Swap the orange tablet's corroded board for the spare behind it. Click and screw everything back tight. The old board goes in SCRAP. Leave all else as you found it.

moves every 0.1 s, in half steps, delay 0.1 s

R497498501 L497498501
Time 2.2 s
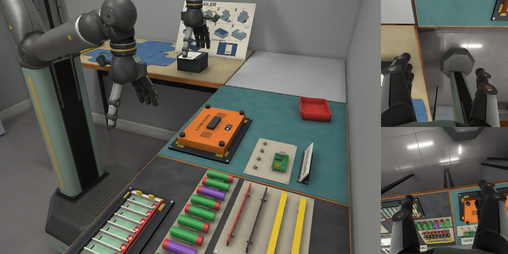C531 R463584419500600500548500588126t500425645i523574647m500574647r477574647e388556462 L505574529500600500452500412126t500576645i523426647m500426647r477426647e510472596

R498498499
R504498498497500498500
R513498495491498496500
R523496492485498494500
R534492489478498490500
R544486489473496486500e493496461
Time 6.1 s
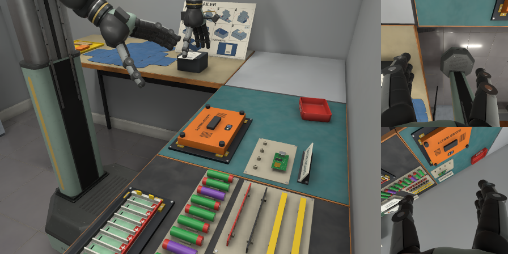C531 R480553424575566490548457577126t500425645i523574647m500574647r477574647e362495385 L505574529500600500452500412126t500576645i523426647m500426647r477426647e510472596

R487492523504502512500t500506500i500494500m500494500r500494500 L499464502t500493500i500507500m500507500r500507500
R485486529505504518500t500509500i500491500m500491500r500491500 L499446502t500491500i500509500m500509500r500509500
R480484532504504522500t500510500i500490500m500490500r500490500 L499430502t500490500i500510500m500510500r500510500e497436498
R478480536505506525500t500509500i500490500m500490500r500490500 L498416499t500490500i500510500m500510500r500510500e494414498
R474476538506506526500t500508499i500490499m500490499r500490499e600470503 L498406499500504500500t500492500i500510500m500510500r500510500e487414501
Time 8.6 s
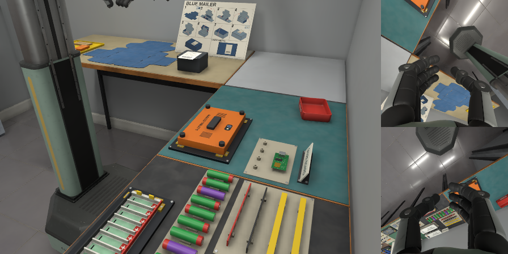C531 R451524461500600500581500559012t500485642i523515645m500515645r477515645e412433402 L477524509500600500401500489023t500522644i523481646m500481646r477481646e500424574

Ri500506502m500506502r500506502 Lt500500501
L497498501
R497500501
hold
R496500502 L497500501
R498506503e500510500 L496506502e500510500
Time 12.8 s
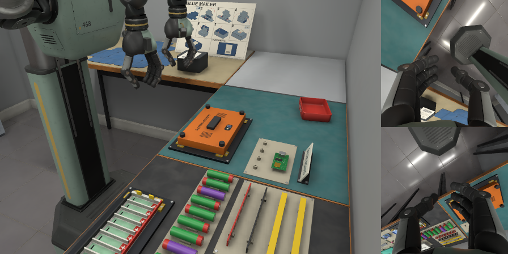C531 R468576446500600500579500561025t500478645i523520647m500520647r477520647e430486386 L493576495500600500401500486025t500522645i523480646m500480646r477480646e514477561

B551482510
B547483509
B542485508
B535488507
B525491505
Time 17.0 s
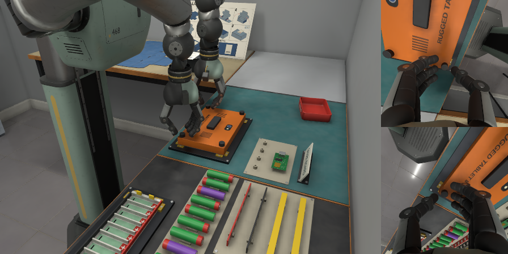C531 R494603425500600500597500526025t500478645i523521647m500520647r477520647e472500363 L515602471500600501403500525025t500522645i523480646m500480646r477480646e544491525

R499510502 L499510502
R499510502 L499508502
R497508501 L497508501
R497498501 L497498501
Li500499501
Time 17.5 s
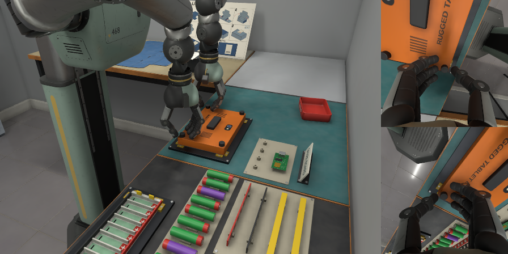C531 R494605425501600500597499526024t500478645i523520646m500520646r477520646e473501363 L515604471501600500403501525024t500522645i523480646m500480646r477480646e545493524

hold
hold
hold
hold
R497498501501500498500 L499498502499500497500
R497498501501500496500t500501500i500498500m500498500r500498500 L499498502498500496500t500498500i500501500m500501500r500501500
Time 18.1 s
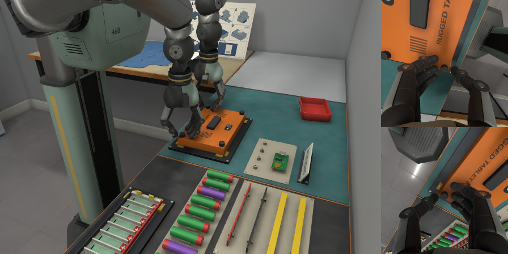C531 R494605425500600500597500526025t500478645i523521647m500521647r477521647e473501363 L515604471501600500403500525025t500522645i523479646m500479646r477480646e545492524

R497498501501500496500t500504500i500495500m500495500r500495500 Lt500495500i500505500m500504500r500504500
Ri500495500m500495500r500495500 Lt500495500
Rt500504500i500495500m500495500r500495500 Lt500495500i500505500m500504500r500504500
Rt500504500i500495500m500495500r500495500 Lt500495500i500505500m500504500r500504500
Rt500504500i500495500m500495500r500495500 Lt500495500i500505500m500504500r500504500
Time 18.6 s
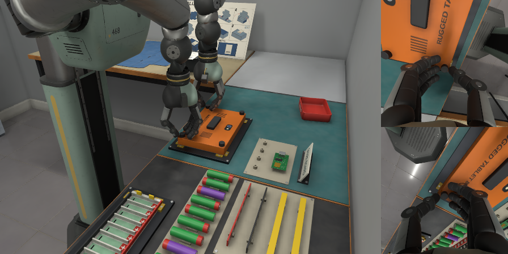C531 R494605425503600501597497526015t500482645i523515647m500515647r477515647e472501362 L515604471502600500403502525016t500517645i523484647m500483646r477484646e545492524

Rt500504500i500495500m500499500r500495500 Lt500499500i500505500m500504500r500504500
Rt500499500i500495500r500495500 Lt500500499i500505500m500499500r500504500
Ri500495500m500500499r500495500 Li500505500r500504500
Ri500494500r500494500 Li500505500r500504500
Rt500505499i500498499m500496499r500498499 Li500505500r500504500
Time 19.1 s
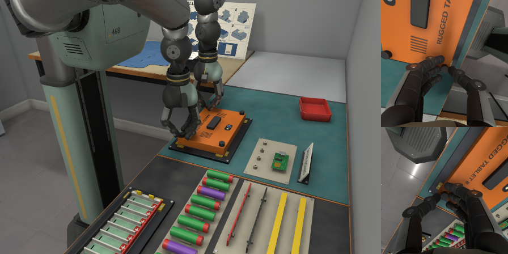C531 R494605425503600500597497526014t500483645i523508647m500515647r477508647e472501362 L515604471502600500403502525015t500516645i523492647m500484647r477490646e545492524

Rt500514495i500495497m500491497r500495497 Lr500505500
Rt500521490i500492495m500487495r500492495 Lt500500501r500505500
Rt500521490i500492496m500486495r500492496 Lt500495498i500502498m500502499r500501499
Rt500520490m500484494 Lt500486495i500507497m500508498r500505498
Rt500518491 Lt500478490i500511495m500512496r500508496
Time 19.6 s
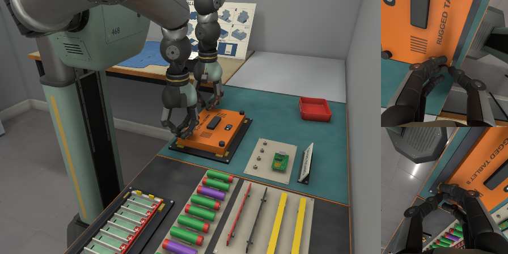C531 R493605425502600500597498526009t500488644i523499642m500515647r477499642e472501362 L515604471502600500403502525013t500515645i523497646m500485646r477495646e545492524

R503498502500492500500t500518491m500482493 L500498500501492498500t500479490m500513496r500509496
R503498502500450500500i500499500r500499500 L502498501501450498500t500480490i500507497m500514495
R503498502501406498500e494492498 L503498499499406497500m500516494r500504498
R503498502499388497500 L504500501499386497500
R502498504498384499500 L503500502501382498500m500517494e504510501
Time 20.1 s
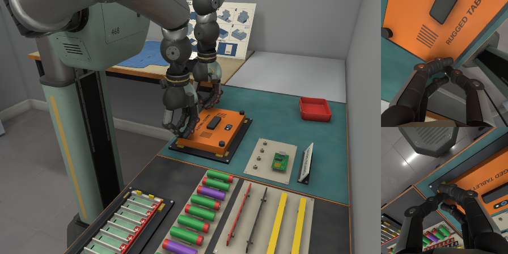C531 R493605425502600502574497567009t500489643i523497642m500516647r477497642e471500362 L514604470503600501402503478009t500511644i523508641m500484647r477504642e545493523

R502498504498382499500 L505498503501380498500t500482491
R501498506500380500500e503492507 L504500505501380498500
R499498504500380500500 L502500504501382498500m500517493
R498498506498382499500i500499500m500481493r500499500e506486512 L501500506501382498500m500518493e506514509
R498498506498380499500 L500500507501380498500
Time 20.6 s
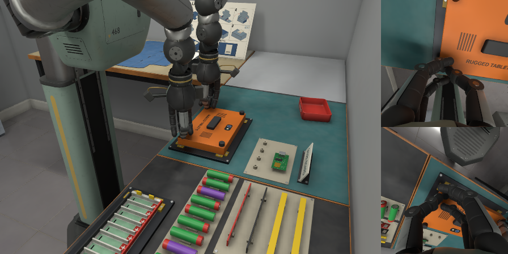C531 R494605425499600503472497596009t500489643i523497642m500516647r477497642e471498363 L515604470500600503477503403009t500510644i523508641m500484647r477505641e546497524

R497498505498380499500 L500500507501380498500
R497500505498380499500e509484516 L500500507501380498500e505514513
R495500504497380501500t500518492m500480492 L497500508501380498500
R495498504497380501500 L495500507500380500500
R493500503500380500500e507486515 L495500507500380500500e505516518
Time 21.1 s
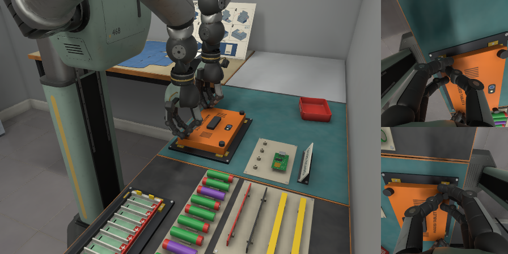C531 R494605425498600500401498517009t500489644i523496642m500515647r477496642e473494367 L516604470498600502578502437009t500510644i523508641m500484647r477505641e548500527

R493500503500382500500 L494500505500382500500e502512511
R493500500498382499500 L493500503503382499500e504512508
R493500500498380499500 L493500503502380501500
R494500498498380499500 L492500502500382500500
R494500498498380499500i500499500m500479492r500499500e502488511 L493500500500382500500e501500503
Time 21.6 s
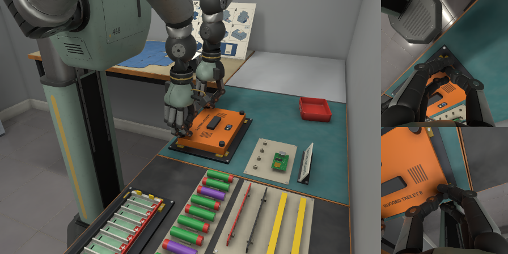C531 R494605426499600498442498419009t500489644i523496642m500516647r477496642e474490370 L516604471498600499590502542009t500510644i523508641m500484647r477505641e549504530

R495500497498380499500 L494500498500380500500e495484494
R497500498498382499500 L494500498500380500500t500483492m500519492
R498500496498382499500t500518491m500478491 L495500497500380500500e499506494
R498500496500380500500 L496500495500380500500
R499500497500388500500t500514494m500483494e495488504 L496500495501388498500t500487494m500515494
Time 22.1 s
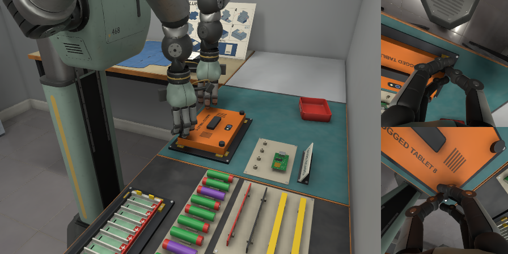C531 R493605426502600498548497412009t500489644i523495642m500516648r477495642e474486373 L515604471500600498501502600009t500511644i523508641m500484647r477505641e549503531

R502500497498432499500t500505498m500494498 L498500496500432500500t500495498m500505499
Rt500499500m500501500 L501500496498476499500t500500499m500499500
Ri500501500r500501500 Lt500500499i500499500r500499500
R501502498500500500500t500500499i500502500m500501500r500502500 Lt500500499i500498500m500499500r500498500
Rt500500499m500501500 Lm500498500
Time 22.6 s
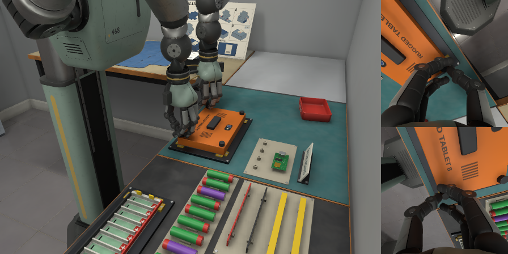C531 R493605426502600498580497440013t500486645i523495642m500517648r477495642e474484373 L515604471501600498461502592013t500514644i523508641m500483647r477505641e549505530

Rt500498499i500504500m500503500r500504500 L498500499t500501499i500496500m500496500r500496500
Rt500494499i500511502m500507499r500511502 Lt500505500i500488503m500494500r500488503
R500498500500520500500t500489500i500520504m500510499r500520504 L498498499500518500500t500510500i500479504m500492499r500480504
R499496502500564500500t500489501i500519504r500519504 L497496501500564500500t500511500i500479504m500495499r500482504
R497494501500602500500t500495501i500513503m500502500r500513503 L497494501500602500500t500506501i500484503m500499500r500487503e498488503
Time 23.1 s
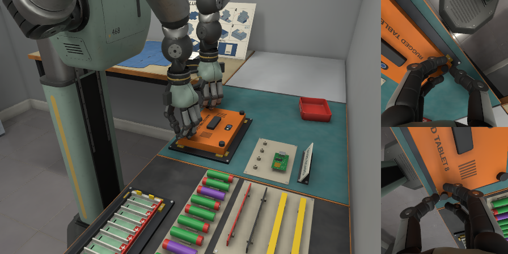C531 R494605425502600498571497430028t500479644i523510645m500524647r477510645e474485373 L515604471501600498472502596027t500521644i523492644m500476647r477490644e549505530

R497494501502616501500t500500501i500507501m500497500r500507501 L499496502500616500500t500501501
R499496502502618501500m500496500e502510494 L499498502500618500500t500498501m500503500e496488502
R499500502500616500500t500502500m500496500 L497498501501616503500i500498501m500503500r500498500
R500500500500618500500i500501500m500497500r500501500 L500498500501618503500t500498500m500503500
R500498500500618500500e498514489 L500500500500618500500r500499500e497488493
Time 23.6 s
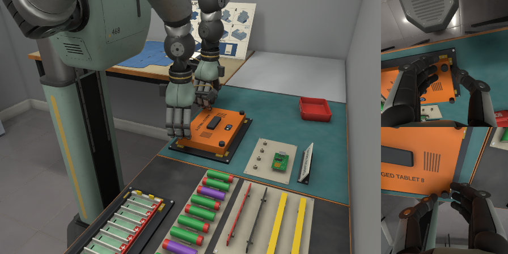C531 R494604426499600497471497404027t500477645i523520646m500522647r477520646e474487372 L515603471498600499572502569028t500523645i523480646m500478647r477480646e548502530

R498498499500618500500 L498500499500618500500
R497498501500618500500e498514489 L497498501500618500500e495484489
R497500501500616500500 L499498502499618502500
R499500502500616500500e497514486 L497498501499618502500
R499500502502618501500 L498498499499618502500
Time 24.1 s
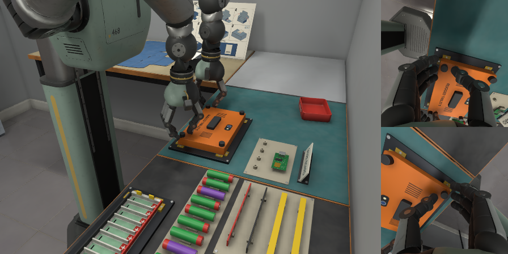C531 R494604425497600499401497484026t500477645i523520646m500521647r477520646e473492368 L515603471497600502593503465026t500523645i523480647m500479647r477480646e547498528

R498498499500618500500 L498498499500616500500e494484484
R498498499500618500500e494512488 L497500501500616500500
R497498501500618500500 L497498501500618500500
R497498501500616500500 L497498501499618502500e494484491
R497500501501616498500 L499500502499616502500
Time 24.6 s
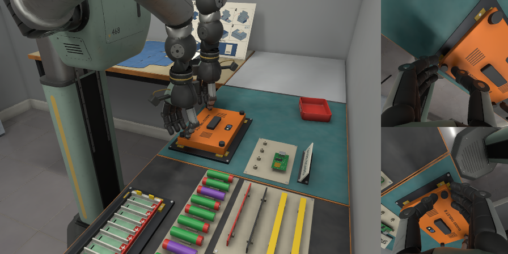C531 R494604425498600502443498582026t500477645i523520646m500521647r477520646e472495365 L515603470500600504509504400026t500523645i523480647m500479647r477480646e546494524

R499500502503618499500e494512491 L499500502499618502500
R499498502502618501500 L497498501499618502500
R497498501500618500500t500503500i500498500m500497500r500498500 L498498503498616499500t500497500i500503500m500503500r500502500e493484495
R497500501500618500500t500505500i500496500m500495500r500496500 L498498503498618499500t500494500i500505500m500505500r500504500
R499500502502618501500t500505500i500496500m500495500r500496500e503512499 L497500501499618502500i500505500m500505500r500504500
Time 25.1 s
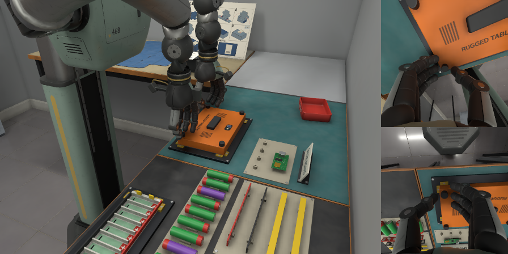C531 R494604425502600502549498587023t500479645i523519646m500519647r477519646e471499362 L515603471503600502414503448023t500521645i523481647m500481647r477481646e544490522

R499502502502618501500t500505500i500496500m500495500r500496500 L499502502501618503500t500494500i500506500m500505500r500504500
R499502502500598500500t500505500i500496500m500495500r500496500 L499502502500598500500t500494500i500506500m500505500r500504500e496492499
R497502501500554500500t500505500i500496500m500495500r500496500 L499502502500554500500t500494500i500506500m500505500r500504500
Rt500499500i500496500m500499500r500496500 Lt500500499i500506500m500501500r500505501
Rt500499499i500496500r500496500 Li500506499r500505500
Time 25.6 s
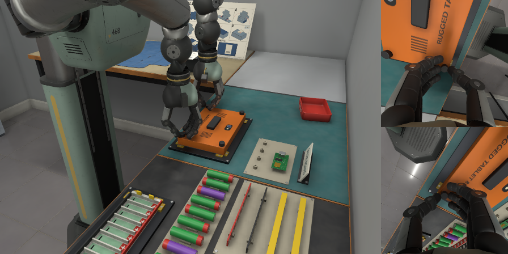C531 R494605425502600500597498525013t500484645i523513646m500515647r477513646e472501362 L515604471502600500403502526012t500515646i523490647m500486647r477487646e543488522

Rt500499500i500496500r500496500 Li500505500r500505500
Ri500495500m500499499r500495500 Lr500506500
Ri500495500r500495500 Li500502500r500505500
Ri500495500r500495500 Lt500497499i500501499m500503499r500501499
Rt500503499i500500499m500497499r500500499 Lt500493498i500502498m500505498r500501498
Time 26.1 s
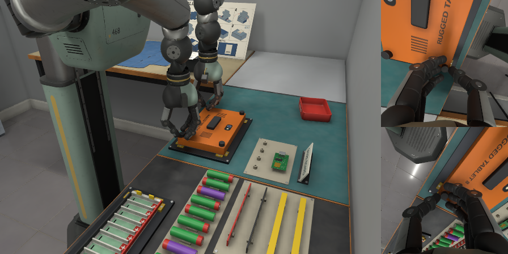C531 R494605425502600501597498526014t500483645i523507647m500515647r477507647e472502362 L515604471502600500403502525013t500517645i523495647m500486647r477494647e543488522

R499498502500498500500t500507498i500500499m500495499r500500499 L497500501500498500500t500490497i500504498m500506498r500502498
R499498502500494500500t500510496i500498498m500494498r500498498 L499498502500494500500m500506498
R499498502500458500500m500493498e499492502 L499498502498458499500m500507498
R499498502498416499500 L500500500499414497500
R499498502499392497500m500492498 L500500500501392498500i500501500m500508497r500501500
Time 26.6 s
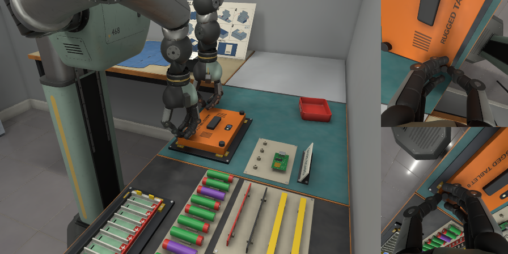C531 R494605425502600501588498547011t500486644i523504645m500515647r477504645e472501362 L515604471503600500400503502011t500514644i523499645m500486647r477496645e543488522

R499498502500384500500i500499500r500499500e496492499 L500498500500384500500e504512501
R499498502500382500500m500492497 L500498500500382500500
R501498503498382499500e501488506 L501500503501384498500m500509497r500501500
R501498503498382499500 L501500503501382498500
R499498502498384499500 L501498503501382498500e505512506
